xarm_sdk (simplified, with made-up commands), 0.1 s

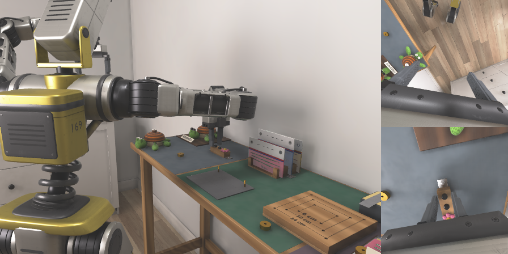R 476 -377 41, 0 0 -100, 68 -73 0, 31. L 389 108 317, 0 0 -100, 0 100 0, 110. Base. Camera -662 -463 383, 96 16 -23, 17 -99 0
right.set_servo_cartesian([475.8, -376.9, 40.9, -179.7, -0.1, 42.8])
right.set_gripper_position(236)
left.set_servo_cartesian([389.0, 107.7, 316.7, -180.0, 0.0, -179.9])
left.set_gripper_position(850)
base.move(0.0, 0.0, 0.0)

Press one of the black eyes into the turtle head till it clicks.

right.set_servo_cartesian([475.9, -376.9, 35.0, -179.8, -0.2, 42.8])
